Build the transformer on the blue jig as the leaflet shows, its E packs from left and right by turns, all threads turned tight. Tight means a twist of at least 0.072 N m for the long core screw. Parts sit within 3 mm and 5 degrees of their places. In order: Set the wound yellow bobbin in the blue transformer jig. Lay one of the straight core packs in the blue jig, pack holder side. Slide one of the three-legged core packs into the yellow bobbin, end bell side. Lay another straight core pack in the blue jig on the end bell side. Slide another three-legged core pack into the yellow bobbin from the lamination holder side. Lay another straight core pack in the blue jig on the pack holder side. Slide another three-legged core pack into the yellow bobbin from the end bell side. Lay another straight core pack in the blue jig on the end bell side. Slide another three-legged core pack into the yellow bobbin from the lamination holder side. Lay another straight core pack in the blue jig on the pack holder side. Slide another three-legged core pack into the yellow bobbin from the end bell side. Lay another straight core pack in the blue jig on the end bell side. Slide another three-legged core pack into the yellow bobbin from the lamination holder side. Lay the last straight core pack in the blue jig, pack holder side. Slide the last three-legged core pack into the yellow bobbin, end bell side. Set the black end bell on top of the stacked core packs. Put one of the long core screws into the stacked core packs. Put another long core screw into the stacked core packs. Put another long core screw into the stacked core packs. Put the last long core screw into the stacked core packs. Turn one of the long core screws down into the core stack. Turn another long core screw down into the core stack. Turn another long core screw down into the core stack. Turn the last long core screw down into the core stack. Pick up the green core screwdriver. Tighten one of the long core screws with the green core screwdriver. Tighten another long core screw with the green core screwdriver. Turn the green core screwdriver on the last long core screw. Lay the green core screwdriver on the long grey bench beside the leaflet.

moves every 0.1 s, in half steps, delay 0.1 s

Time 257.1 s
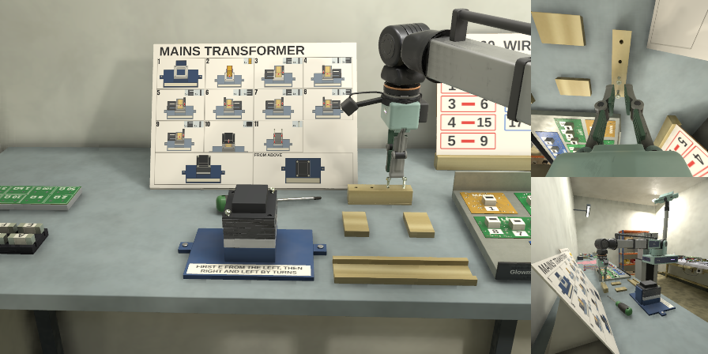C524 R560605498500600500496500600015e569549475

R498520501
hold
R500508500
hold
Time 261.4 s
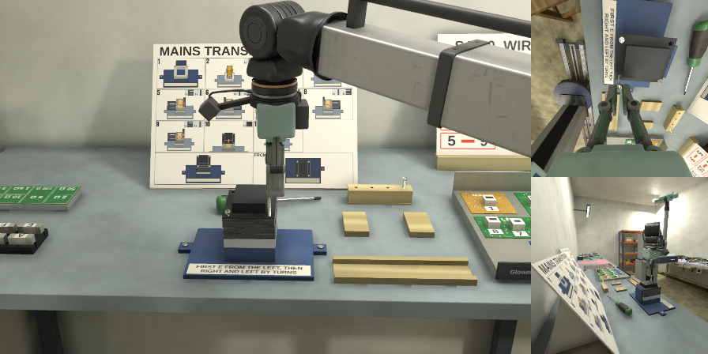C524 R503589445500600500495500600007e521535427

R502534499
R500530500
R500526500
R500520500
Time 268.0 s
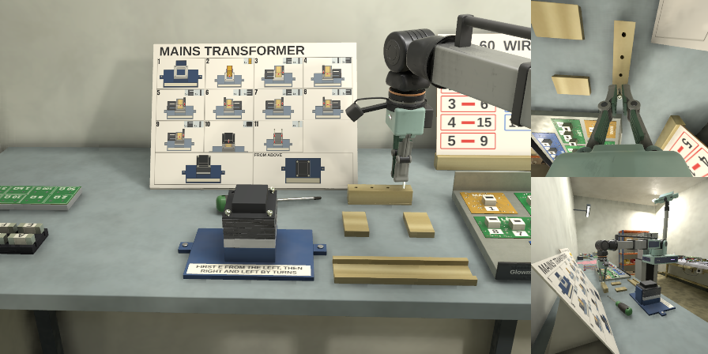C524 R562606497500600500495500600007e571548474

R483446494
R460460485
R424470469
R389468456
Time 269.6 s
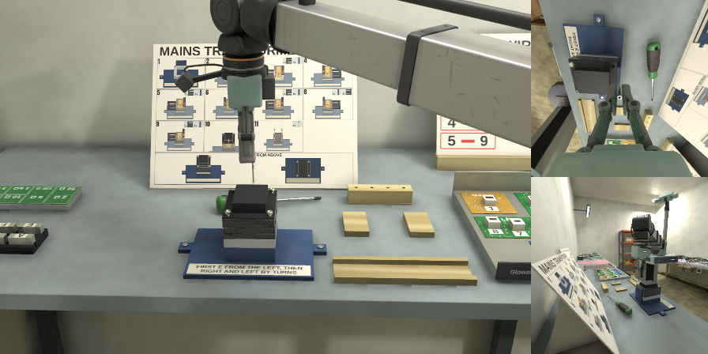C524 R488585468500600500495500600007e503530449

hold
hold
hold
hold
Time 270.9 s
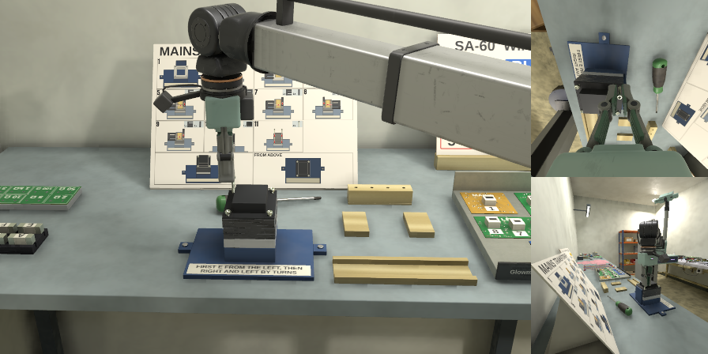C524 R483593466500600500495500600007e501537448

R500526500
R500520500
R500512500
R500508500
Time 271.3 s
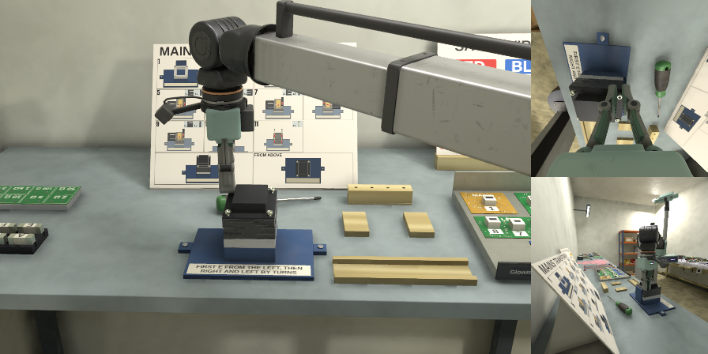C524 R483597466500600500495500600007e501541448

hold
hold
R500500504500548500500
R502500508500598500500
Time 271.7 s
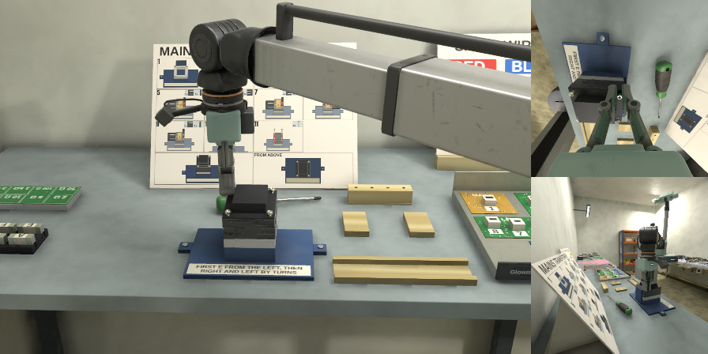C524 R483597466500600500497500600007e501541448

R504500511500638500500
R506500511500652500500
R509500509500656500500
R510500506500656500500
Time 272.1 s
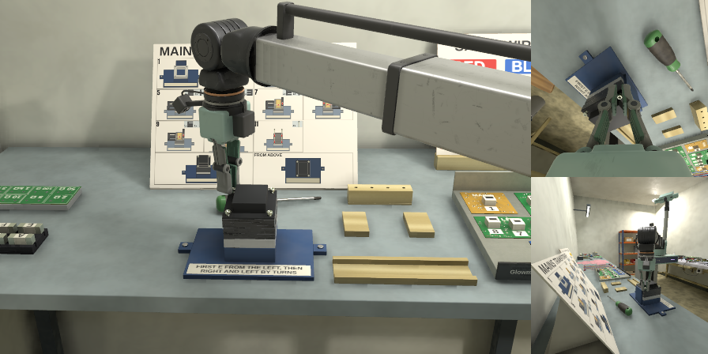C524 R484597468500600500573500568007e502541450

R512500505500656500500
R512500500500648500510
R509500500500608500505
R504500500500560500500
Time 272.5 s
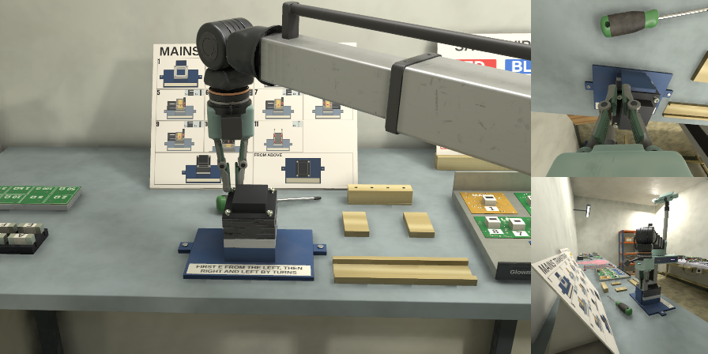C524 R486597468500600500600500493009e503541450

hold
R500500500
hold
hold
hold
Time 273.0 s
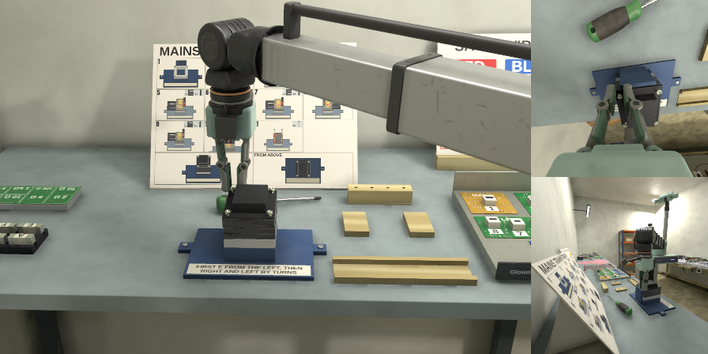C524 R486597468500600500599500483013e503541450

hold
R496500502500450500500
R492500502500402500500
R488500500500364500500
R488500495500350500500
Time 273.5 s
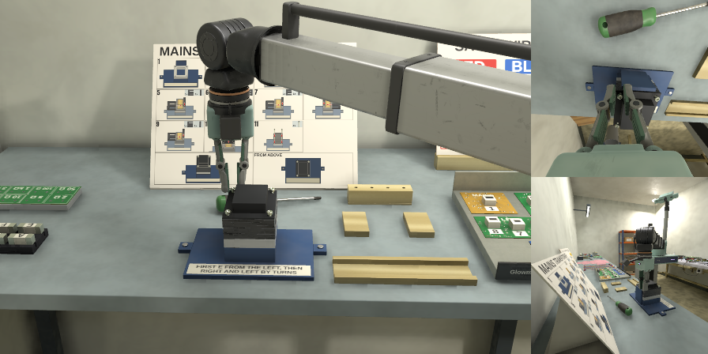C524 R485597468500600500597500525013e503541450

R489500492500344500500
R492500490500342500500
R494500489500342500500
R497500490500360500487
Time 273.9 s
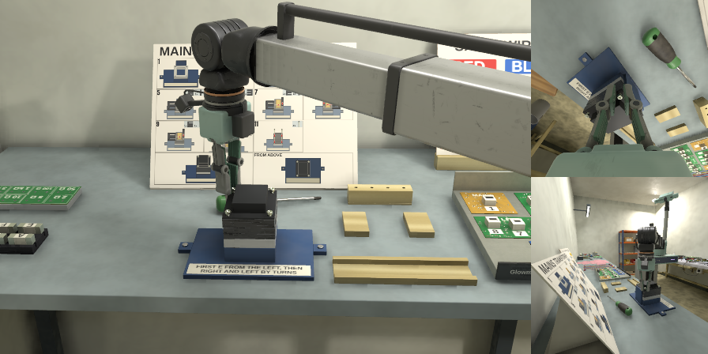C524 R484597467500600500551500586012e501541450

R498500496500442500500
R499500503500538500500
R503500510502610499500
R506498511500642500500
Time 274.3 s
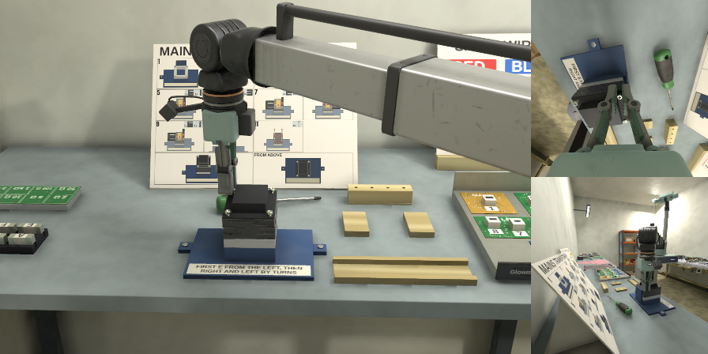C524 R484597467500600500529500596008e501541449

R508498510500654500500
R509498509500656500500
R512498505500658500500
R511498503500640500510
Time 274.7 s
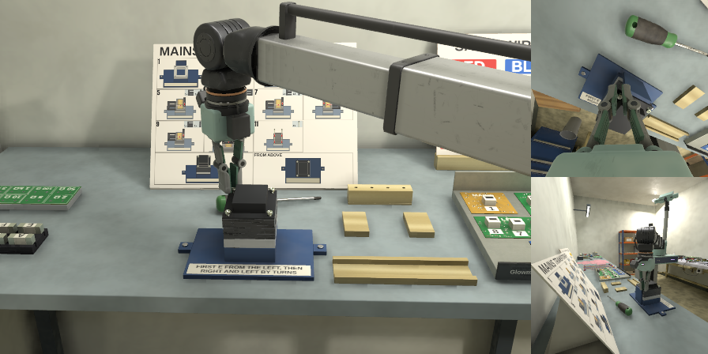C524 R485597468500600500595500530007e502541450

R505498502500558500504
R496498500500462500500
R490498499500390500500
R488500495500358500500
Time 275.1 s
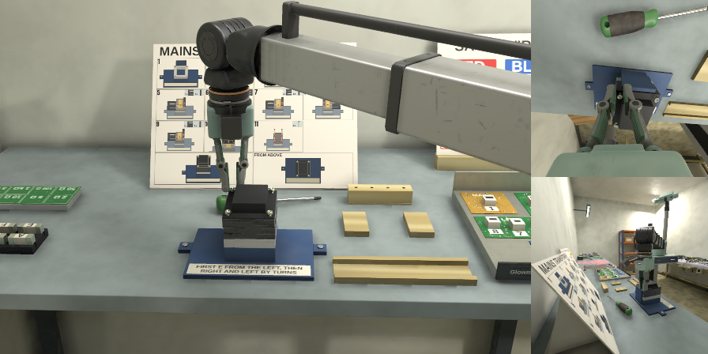C524 R485597468500600500597500526012e502541450

R489502492500348500500
R492500490500344500500
R494500489500342500500
R496500489500358500488
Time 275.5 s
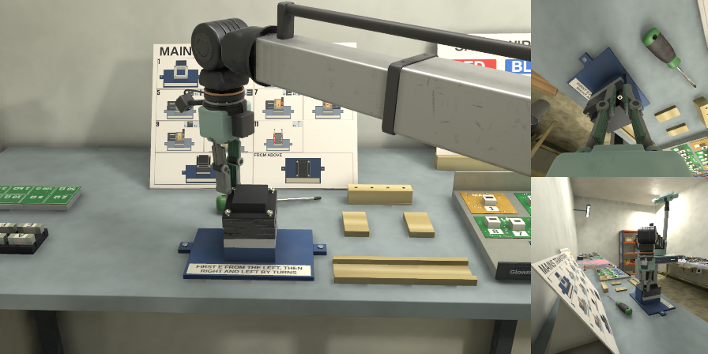C524 R484597467500600500542500591012e501541449

R499500494500442500500
R501500502500538500500
R503500510500610500500
R506500511500642500500
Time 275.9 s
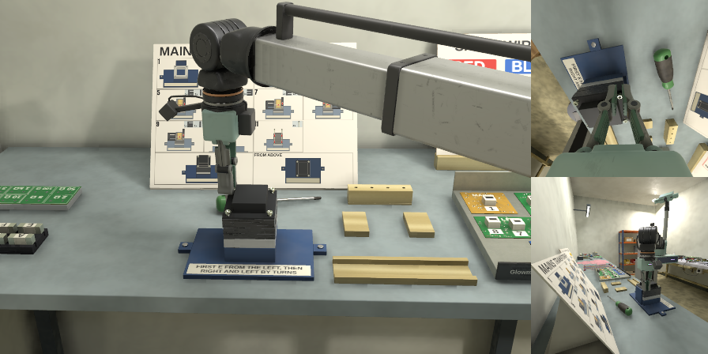C524 R483597467500600500529500596008e501541449

R508500510500654500500
R511500508500656500500
R512500505500658500500
R511500503500640500510
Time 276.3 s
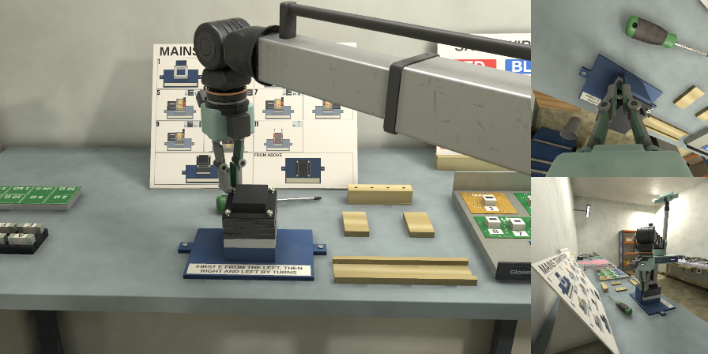C524 R485597468500600500595500530007e503541450

R505500502500558500504
R496500500500462500500
R490500499500390500500
R488500495500358500500
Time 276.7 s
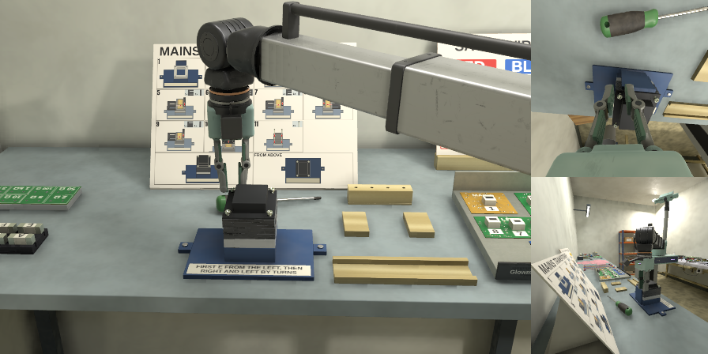C524 R485597468500600500597500526012e503541450

R489500492502348499500
R492500490502344499500
R494500489500342500500
R496500489500358500488
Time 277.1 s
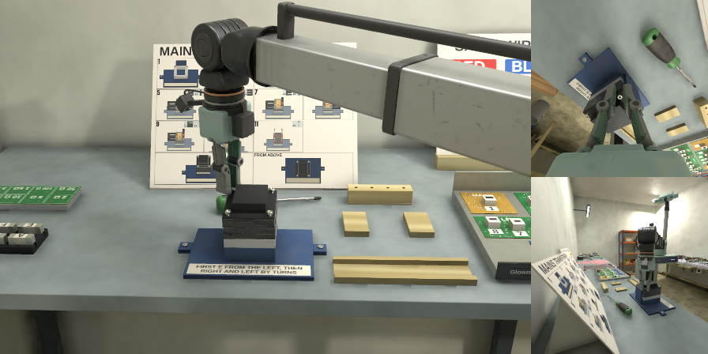C524 R484597467500600500542500591012e501541449

R497500495500442500500
R500500504500538500500
R503500510500610500500
R506500511500642500500
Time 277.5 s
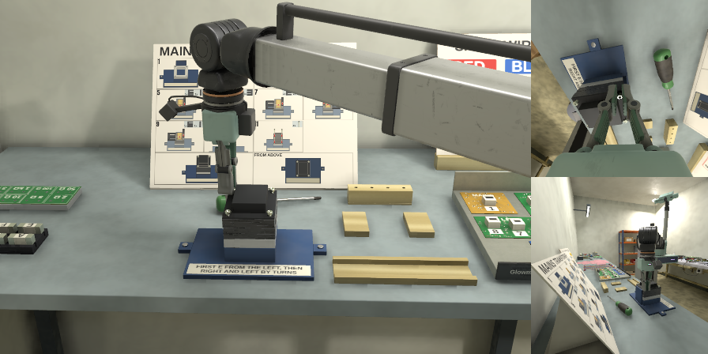C524 R483597467500600500529500596007e501541449

R508500510500654500500
R511500508500656500500
R512500505500656500500
R511500503500648500500
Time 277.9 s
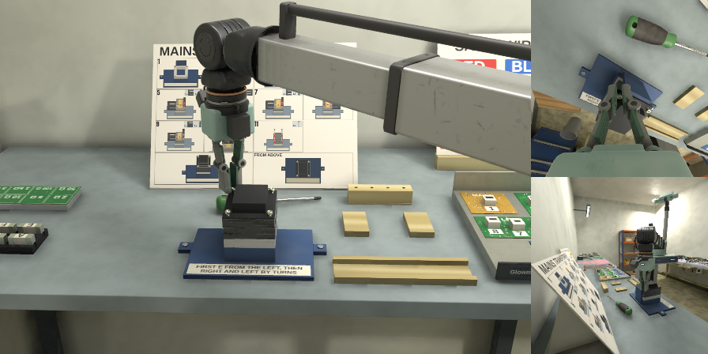C524 R485597468500600500595500530007e502541450

R508500502500608500500
R504500500500560500500
R503500501500524500500
hold
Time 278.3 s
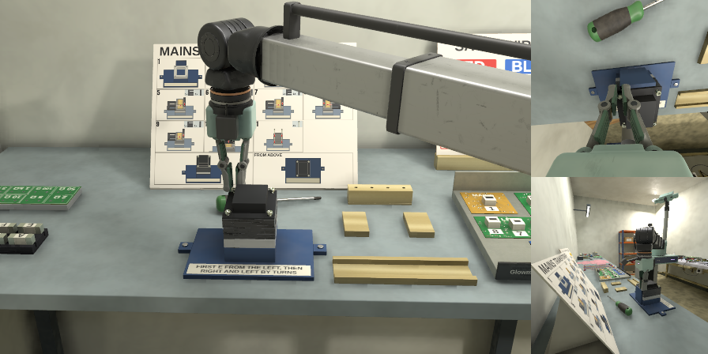C524 R486597468500600500599500485007e503541450

hold
hold
R496500500500450500510
R491500500500400500505
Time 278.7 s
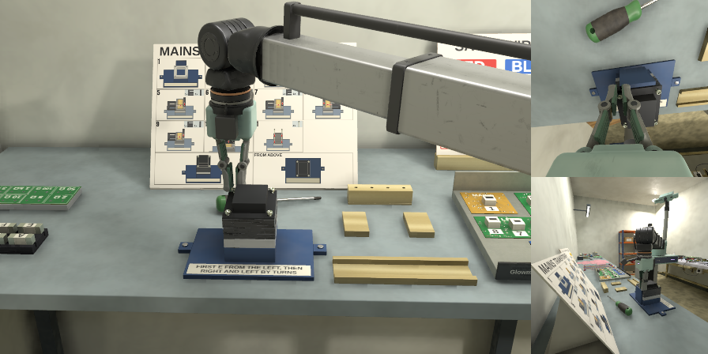C524 R486597468500600500599500484007e504541450

R487498498500362500500
R488498495500350500500
R489500492500346500500
R491500491500344500500
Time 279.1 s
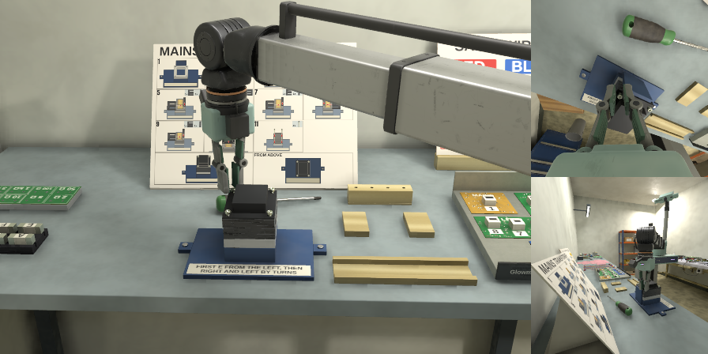C524 R484597468500600500577500564012e502541450

R493500488500342500500
R496500489500358500487
R500500496500442500500
R502500504500538500500
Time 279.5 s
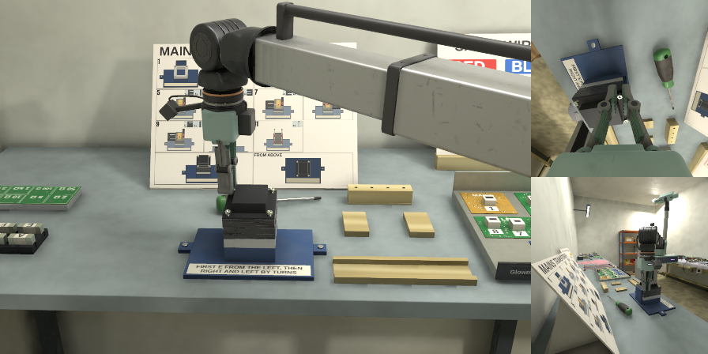C524 R483597466500600500515500599008e501541449

R503500510500610500500
R506500511500642500500
R508500510500654500500
R511500508500656500500
